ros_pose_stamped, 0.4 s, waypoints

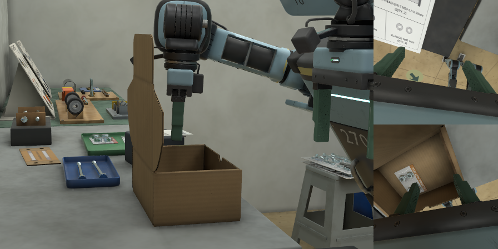R 537 -46 128, 5 0 -100, -34 -94 -2, 65. L 446 375 179, 0 0 -100, 0 -100 0, 110. Base. Camera 920 1036 320, -35 -93 -15, -94 35 1
right_pose: {position: {x: 0.5368, y: -0.0456, z: 0.1282}, orientation: {x: -0.985, y: 0.172, z: -0.025, w: 0.006}}
right_gripper: {position: 0.0648}
left_pose: {position: {x: 0.4464, y: 0.3753, z: 0.1789}, orientation: {x: 1.000, y: 0.000, z: 0.000, w: 0.001}}
left_gripper: {position: 0.1100}
base: {forward: 0.0000, left: 0.0000, turn_left: 0.000}

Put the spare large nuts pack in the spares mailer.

right_pose: {position: {x: 0.5014, y: -0.1957, z: 0.1277}, orientation: {x: -0.940, y: 0.336, z: -0.047, w: 0.013}}
left_pose: {position: {x: 0.4463, y: 0.3755, z: 0.1797}, orientation: {x: 1.000, y: 0.000, z: 0.000, w: 0.000}}
base: {forward: -0.0002, left: 0.0002, turn_left: 0.000}
